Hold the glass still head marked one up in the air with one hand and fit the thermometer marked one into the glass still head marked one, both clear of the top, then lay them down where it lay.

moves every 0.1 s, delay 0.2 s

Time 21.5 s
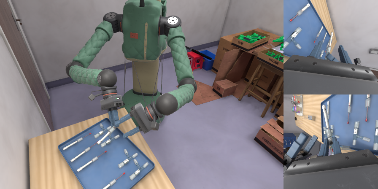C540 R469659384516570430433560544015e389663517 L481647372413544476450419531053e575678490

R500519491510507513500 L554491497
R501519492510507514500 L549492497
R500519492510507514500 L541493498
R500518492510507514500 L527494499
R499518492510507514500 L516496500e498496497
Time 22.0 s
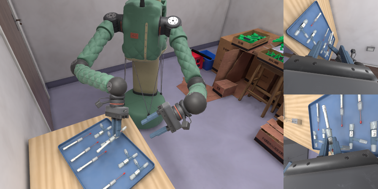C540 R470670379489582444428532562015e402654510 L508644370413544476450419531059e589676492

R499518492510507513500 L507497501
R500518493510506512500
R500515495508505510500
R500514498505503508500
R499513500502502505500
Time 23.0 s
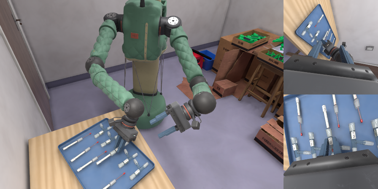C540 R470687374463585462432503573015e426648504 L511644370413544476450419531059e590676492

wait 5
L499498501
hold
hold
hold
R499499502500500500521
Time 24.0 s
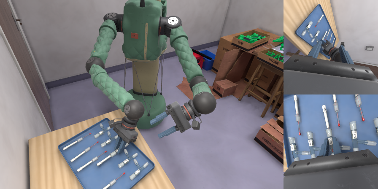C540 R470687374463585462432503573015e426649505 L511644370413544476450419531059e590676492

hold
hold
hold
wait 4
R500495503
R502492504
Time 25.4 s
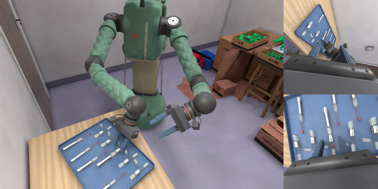C540 R473680376463585462432503573056e425646504 L511644369413544476450419531059e590676492

R501459504
R501469503
R500478502e513486498
R500488502e512489498
R499493502
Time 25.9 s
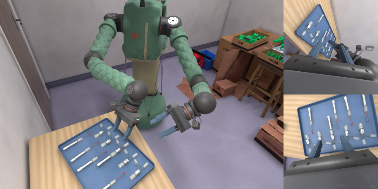C540 R474663378463585462432503573060e425638503 L511644370413544476450419531059e590676492

hold
hold
hold
L499498502
hold
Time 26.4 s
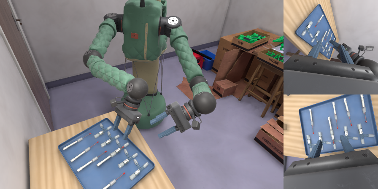C540 R474661378463585462432503573060e425636503 L511644369413544476450419531059e590676492

hold
hold
hold
hold
hold
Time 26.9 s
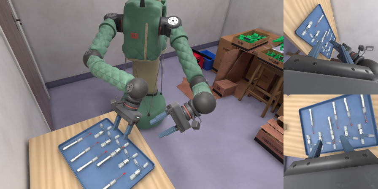C540 R474661378463585462432503573060e425636503 L511644370413544476450419531059e590676492

done
